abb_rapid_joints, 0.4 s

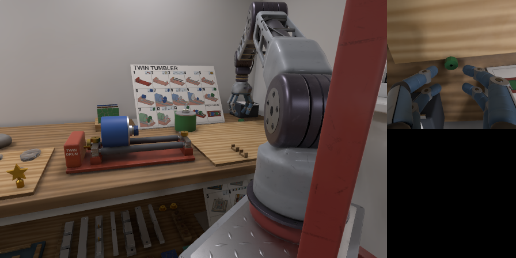R joints 54 57 55 -2 66 -109, 731 -606 52, 0 -4 -100, 56 83 -3, 43, tips 19 -31 146, 18 28 147, -18 27 146, -18 -28 146. Torso joints 382. Base. Camera 205 420 290, 60 -75 -28, -78 -63 3
MoveAbsJ [53.6,57.3,54.8,-1.6,66.4,-108.8], vmax, fine, tool0;
g_MoveTo 42.9;
Set_thumb [18.7,-31.0,146.3];
Set_index [18.4,27.9,146.5];
Set_middle [-18.4,27.5,146.3];
Set_ring [-18.4,-27.6,146.1];
Set_torso [382.1];
Set_base [0.0,0.0,0.0];

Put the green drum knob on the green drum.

MoveAbsJ [53.7,57.5,55.5,-1.5,65.2,-109.1], vmax, fine, tool0;
g_MoveTo 45.8;
Set_thumb [18.7,-31.3,146.8];
Set_index [18.4,30.4,147.0];
Set_middle [-18.4,30.9,145.9];
Set_ring [-18.4,-31.0,145.7];
